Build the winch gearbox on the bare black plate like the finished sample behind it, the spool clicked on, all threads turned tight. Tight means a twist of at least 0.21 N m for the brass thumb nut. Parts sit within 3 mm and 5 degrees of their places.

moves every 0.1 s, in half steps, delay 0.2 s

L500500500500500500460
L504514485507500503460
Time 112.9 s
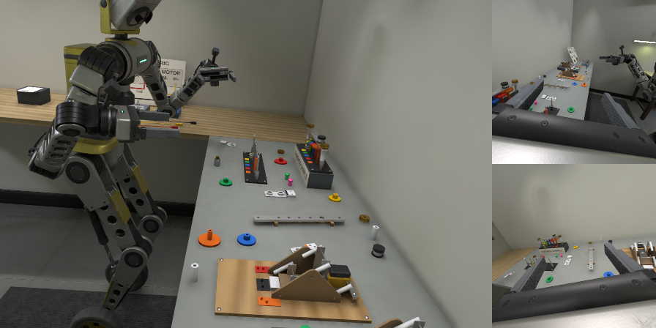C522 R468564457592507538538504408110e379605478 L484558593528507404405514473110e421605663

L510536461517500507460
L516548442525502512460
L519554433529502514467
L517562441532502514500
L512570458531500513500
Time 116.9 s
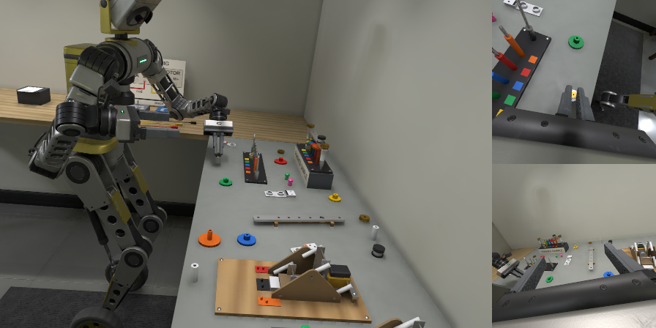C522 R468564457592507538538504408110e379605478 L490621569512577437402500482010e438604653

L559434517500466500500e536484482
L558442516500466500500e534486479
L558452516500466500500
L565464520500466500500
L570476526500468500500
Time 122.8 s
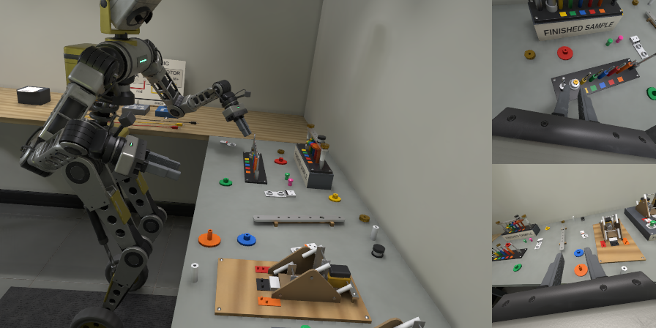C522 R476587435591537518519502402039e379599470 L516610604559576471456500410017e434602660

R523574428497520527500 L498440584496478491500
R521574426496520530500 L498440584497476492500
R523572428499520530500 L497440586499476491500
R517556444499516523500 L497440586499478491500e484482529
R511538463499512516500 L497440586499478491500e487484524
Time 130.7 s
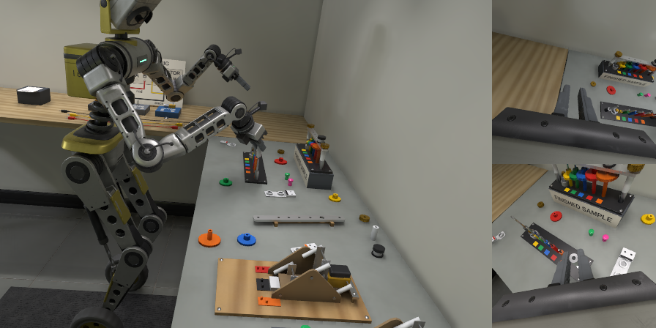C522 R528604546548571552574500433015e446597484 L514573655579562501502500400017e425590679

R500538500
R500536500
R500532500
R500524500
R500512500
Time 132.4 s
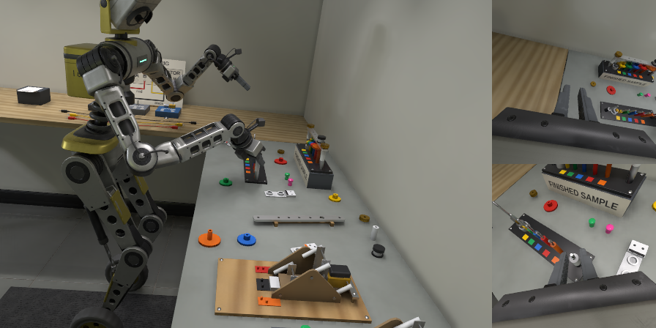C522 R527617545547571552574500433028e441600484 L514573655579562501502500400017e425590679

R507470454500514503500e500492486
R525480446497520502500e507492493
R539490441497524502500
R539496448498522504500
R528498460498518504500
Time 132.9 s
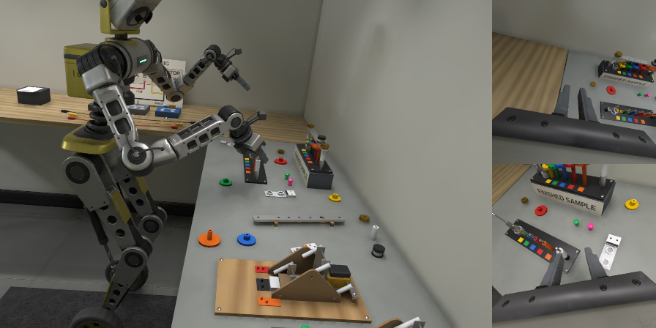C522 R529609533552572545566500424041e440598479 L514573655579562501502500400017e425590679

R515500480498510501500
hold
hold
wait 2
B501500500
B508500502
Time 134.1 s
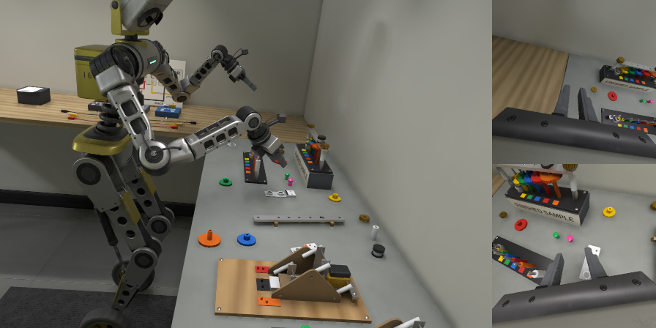C522 R547609528555574539558500419041e452596479 L524573657579562503503500400017e433590680

B552501510
B543500508
B530500506
R497498500 B515500503
hold
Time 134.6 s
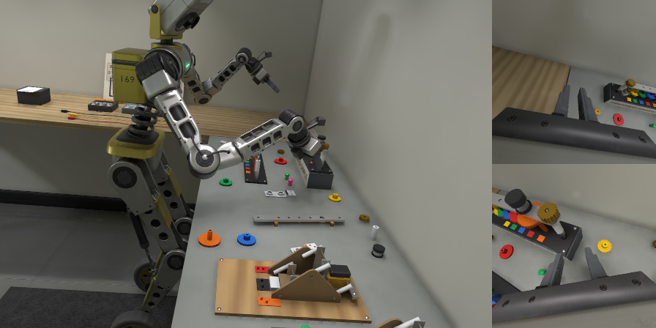C522 R576609534553574541561500421041e485596482 L549574661578562505507500400017e457590681

hold
hold
hold
hold
hold
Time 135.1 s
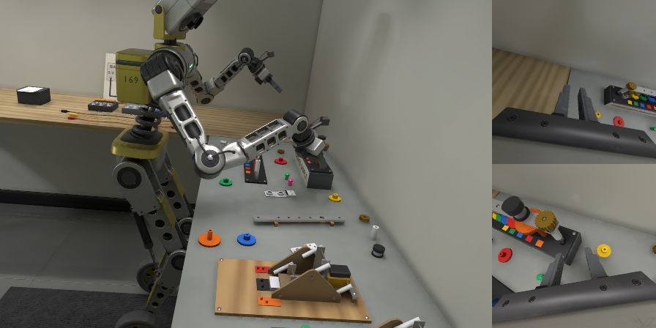C522 R578609534553574541561500421041e489596482 L550573662578562506507500400017e460590681

R515518480498510501500
R533538457498520504500
R542548448498524504500
R544546447498524504500
R533538457500520503500
R521526468498514501500
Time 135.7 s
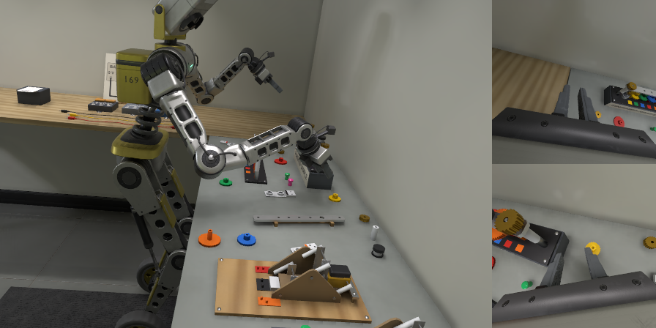C522 R584616527556575534551500414041e489596483 L550573662578562506507500400017e460590681

R510514483
R504504495
hold
hold
hold
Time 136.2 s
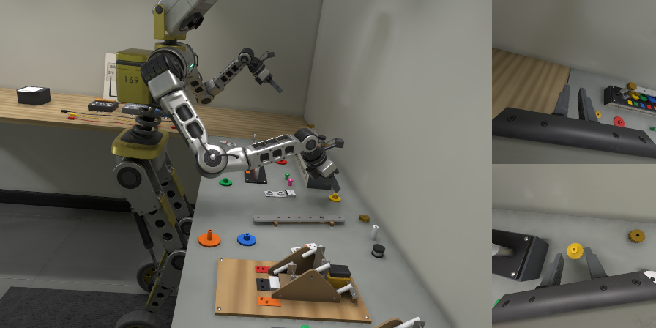C522 R589622520558577527542500409041e490596484 L550573662578562506507500400017e460590681

R515516507500500500488
R526530513
R525530514
R516524508
R511522505
R507520503
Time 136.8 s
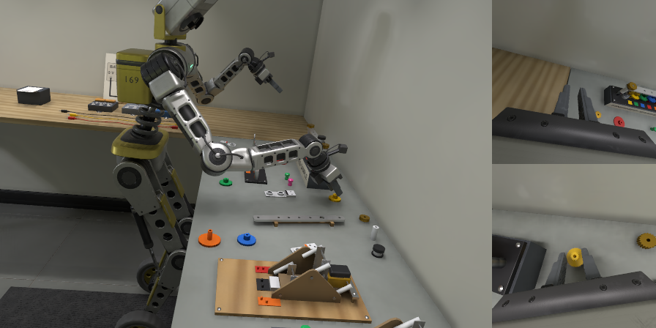C522 R594628522558577527542500409029e493596488 L550573662578562506507500400017e461590681

R504512502
hold
hold
R500500500500502500471
hold
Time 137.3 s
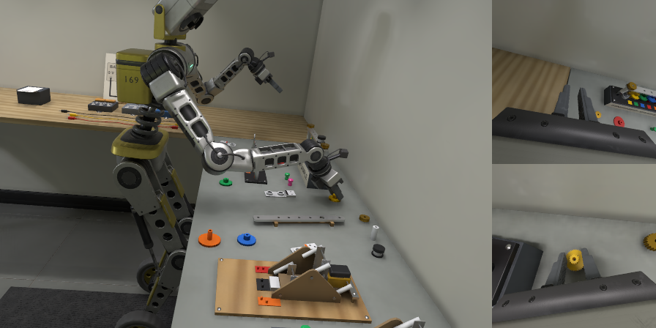C522 R595631523558577527542500409029e494596489 L550573662578562506507500400017e461590681

R498500501
hold
hold
hold
R500476500
R495450503500498500500
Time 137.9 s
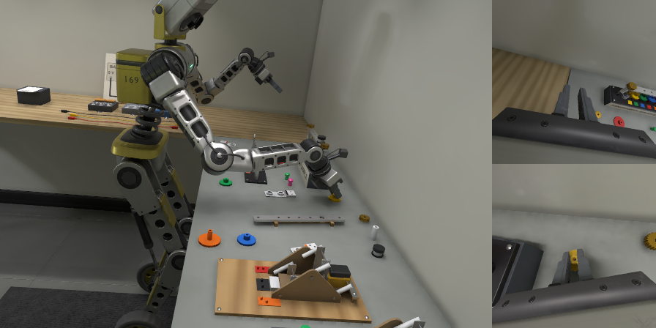C522 R595631523559577527541500409014e494596490 L550573662578562506507500400017e460590681

R475438517500488500500
R451440532500478500500e486502480
R437440542500472500500
R430438547501468502500
R430438547501468502500
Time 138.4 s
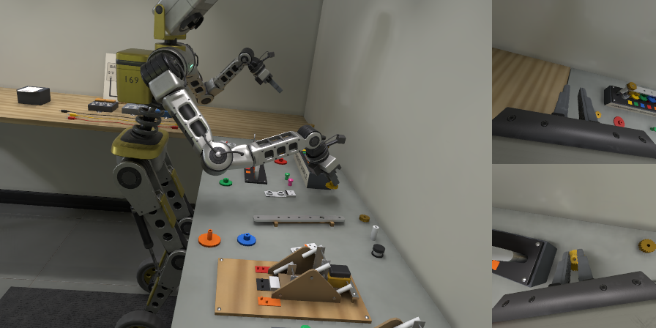C522 R590619526556577531549499413014e493595486 L550573662578562506507500400017e460590681

R429440548500468500500
R427440549500466500500
R424444549501466502500
R419454548501468502500e498498497
R416464547500468500500e496504501
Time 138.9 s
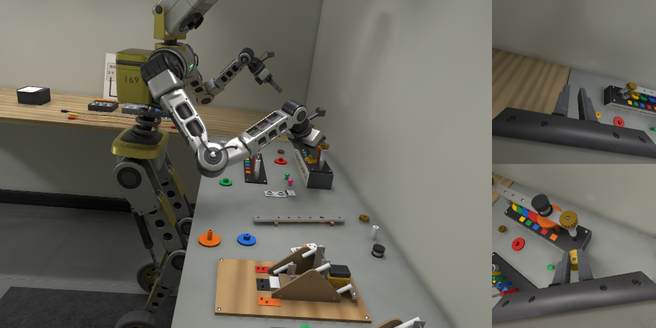C522 R570602539545576546572499431014e491593480 L550573662578562506507500400017e461590681

R414478551500468500500
R414494555501466502500
R429500570501468502500
R448502586501470502500
R457508592500470500500
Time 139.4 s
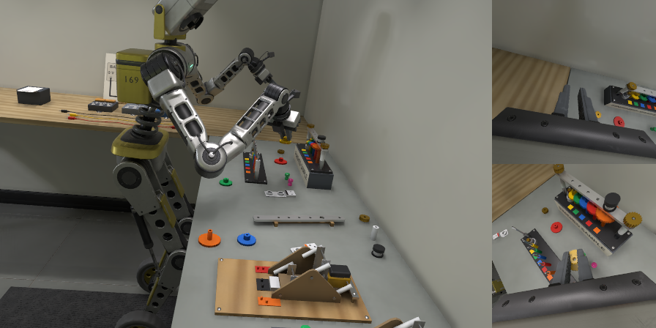C522 R547594552529577557590499456014e489594480 L550573662578562506507500400017e460590681

R459516588500470500500e518512553
R456518587500470500500e513514557
R453522587500470500500e512512555
R454522584502470499500e510510552
R457522574503472500500
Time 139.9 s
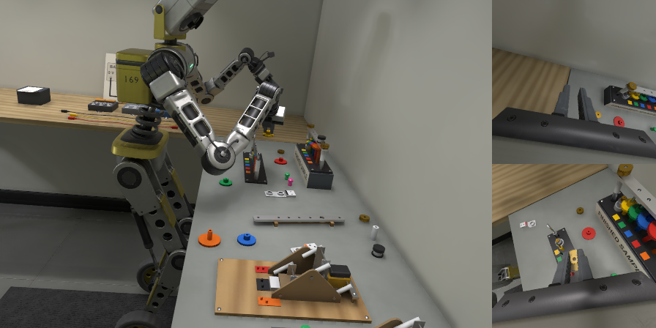C522 R534597576511577563599500484014e494597493 L550573662578562506507500400017e460590681

R471524550500482500500
R487526524500492500500
R495516506
hold
R500500500
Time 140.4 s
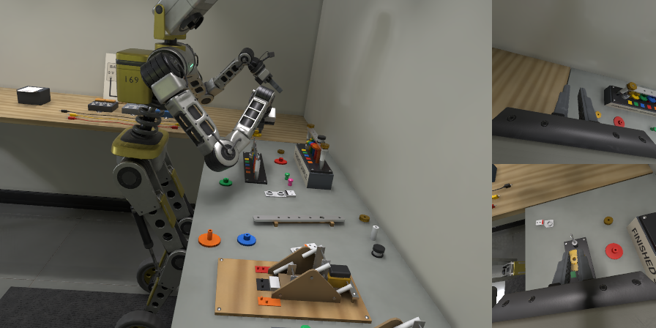C522 R524604593498577564600500504014e496599503 L550573662578562506507500400017e460590681

hold
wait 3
R500516500
R503530500
R502528499
R502522499
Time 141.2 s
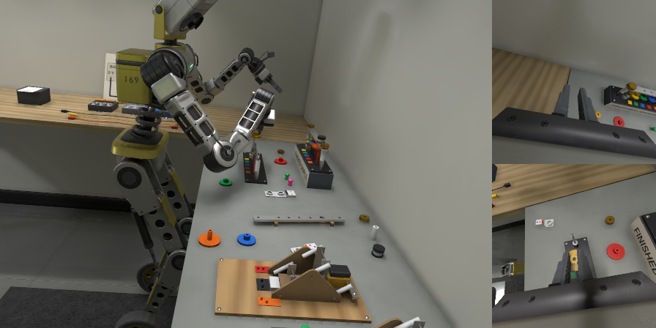C522 R524606593497576564600500504014e495599503 L550573662578562506507500400017e460590681

R500524500
R500528500
R500534500
R500540500
R500538500
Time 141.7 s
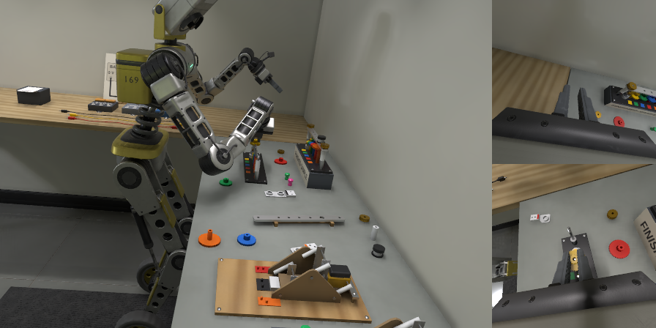C522 R524613593497576564600500504014e492602502 L550573662578562506507500400017e460590681

R500530500
R500516500
hold
hold
R500500500500500500510
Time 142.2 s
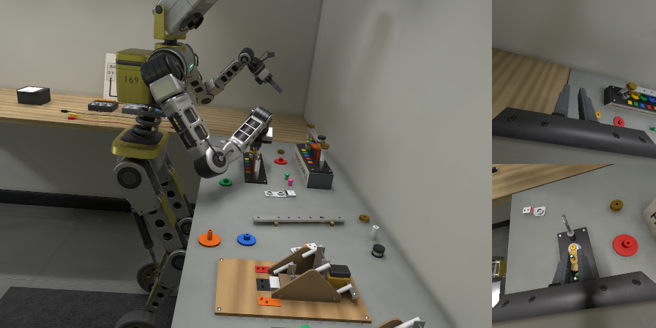C522 R524622593497576564600500504014e489604501 L550573662578562506507500400017e460590681

R500500500500500500506
hold
hold
hold
hold
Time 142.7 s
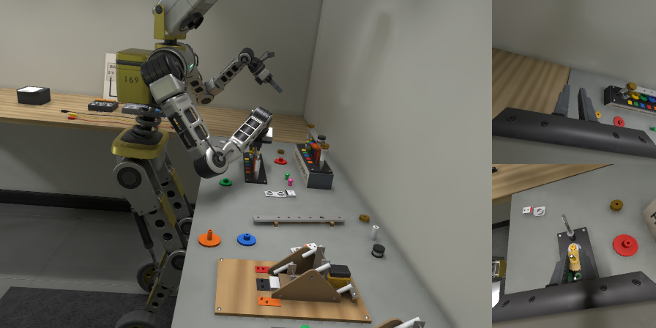C522 R524622593497576564600500504020e489604501 L550573662578562506507500400017e460590681

R500480483500500500520e500500493
R500460466
R501454460
R506456459500502500500
R521464446500512500500
R537474435502524499500
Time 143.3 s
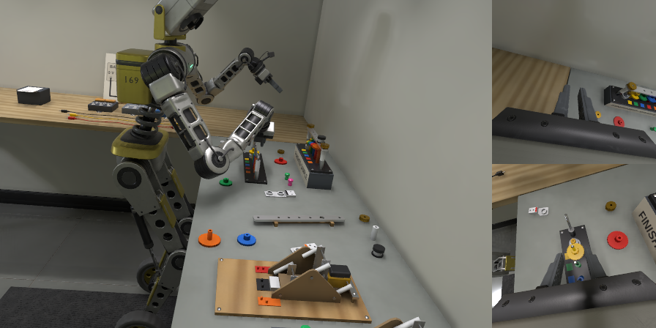C522 R525614586498576564600500504040e489602497 L550573662578562506507500400017e461590681

R549480427503532500500
R555484425504534499500e477494457
R558486422504536499500e475496461
R557486421503536498500
R556486419502536499500
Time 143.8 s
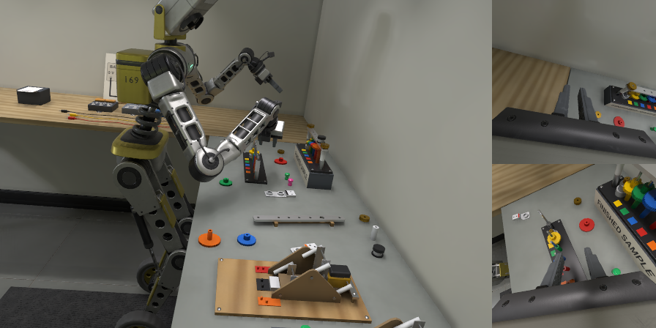C522 R537607567515575565598500478040e486599485 L550573662578562506507500400017e461590681

R557486421503538500500
R555488422504536499500
R554492423503536498500
R556494419502536499500e486496483
R558496415502536499500
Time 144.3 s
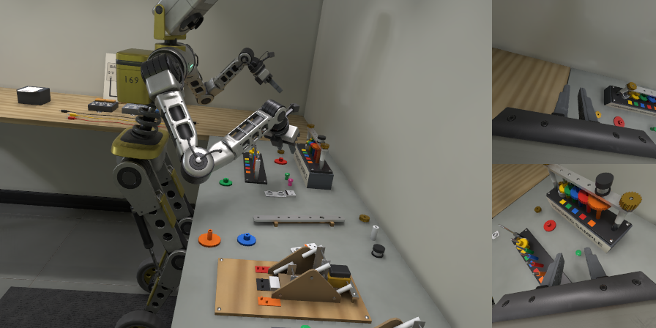C522 R552603545537572558584500446040e481597475 L550573662578562506507500400017e461590681

R558498415502536496500
R558500415502536496500
R557500414500536497500
R557502414500538497500
R555508415502538496500
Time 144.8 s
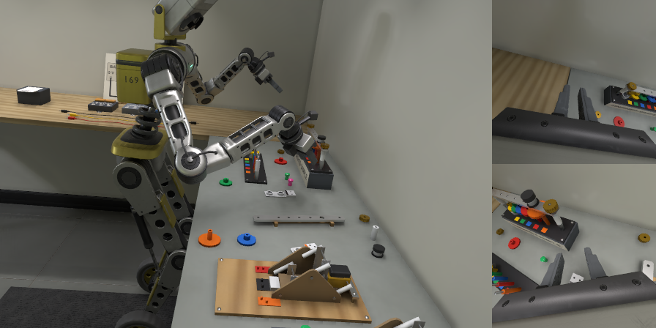C522 R568602522556570543561500421040e478595471 L550573662578562506507500400017e461590681

R553514419500536497500
R551520420500536497500e505506511
R550522421499536496500
R548528419499536496500
R550528421499536496500
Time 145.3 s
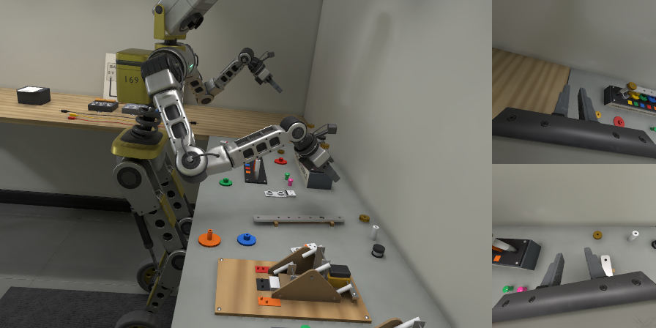C522 R583606499570568522530500404040e479594471 L550573662578562506507500400017e461590681

R548530419500538497500
R548530419500538497500
R548530419499536496500
R545528424499534496500
R531520446500526497500
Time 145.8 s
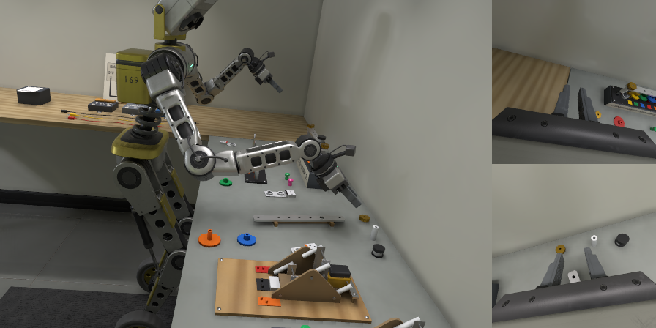C522 R597614476575566496495500400040e484594475 L550573662578562506507500400017e460590681

R518512470499514498500
R510504486499506498500
hold
hold
hold
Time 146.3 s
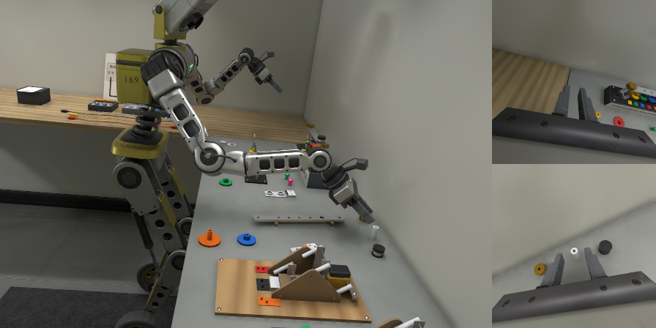C522 R603618465575564484479500402040e490592479 L550573662578562506507500400017e460590681

hold
R516518498500500500487e514486500
R531532495e528476502
R528530495e529482509
R519526499498500501500e521488512
R512522499e516490508
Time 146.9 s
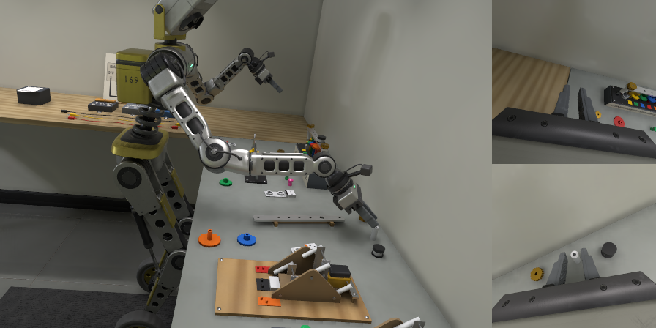C522 R607622465575564484479500402027e493590479 L550573662578562506507500400017e460590681

R509518499e511492505
R504512499
hold
hold
R500500500500500500473
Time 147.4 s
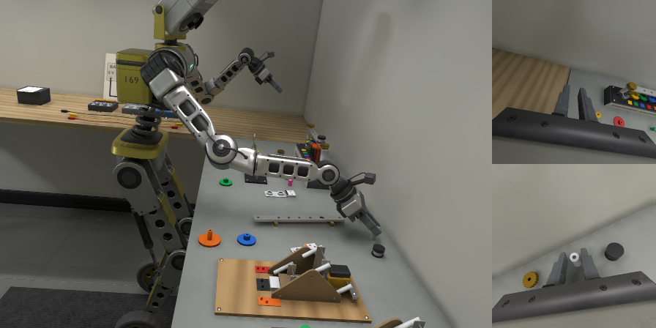C522 R610627465575564483479499402027e497587481 L550573662578562506507500400017e460590681

hold
hold
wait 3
R498476501
R496454508500498500500
R483458534500488500500
